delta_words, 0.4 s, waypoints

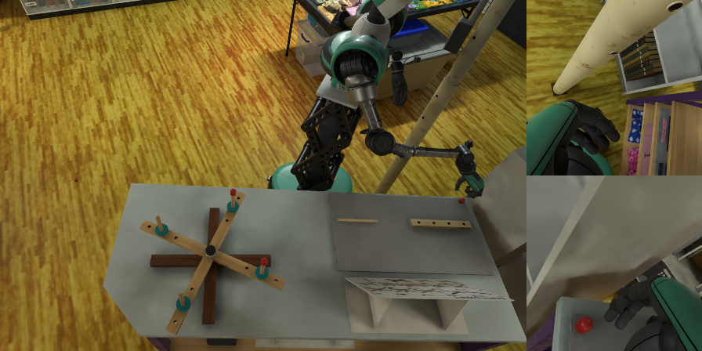R 947 1146 806, -1 100 0, 88 1 -48, 36, tips 15 22 124, 24 72 125, 6 72 125, -10 40 66, -21 39 59. L 787 1131 1348, -27 41 -87, -70 -71 -11, 52, tips 15 -13 124, 21 -80 125, 4 -81 125, -12 -80 121, -27 -83 110. Base. Camera 2077, 6 80 59, 100 -8 0

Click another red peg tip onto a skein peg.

R left 1 up 1 tipaway 0 open 1t500500500i500500500m500500501r500501500l500500500 L left 1 tipaway 0t500501500i500500500m500499500r500500500l500501500 B531517500
